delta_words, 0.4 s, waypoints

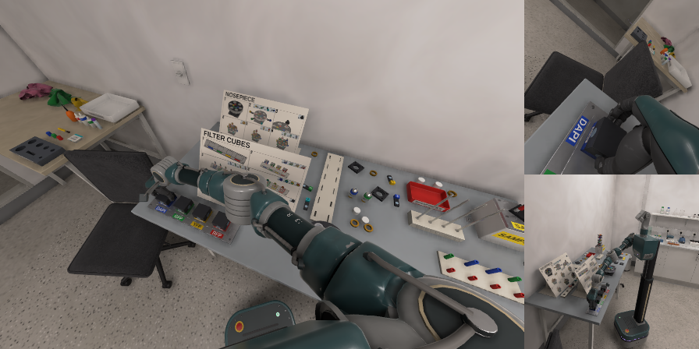R -405 635 397, 1 100 0, -93 0 37, 52, tips 15 11 125, 24 78 125, 6 78 125, -11 43 56, -22 42 51. Base. Head -14 51. Camera 681, 0 78 63, 100 0 0

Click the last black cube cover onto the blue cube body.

R right 0 tipaway 1 open 15t500494500i500509500m500509500r500497508l500498505 B500500500
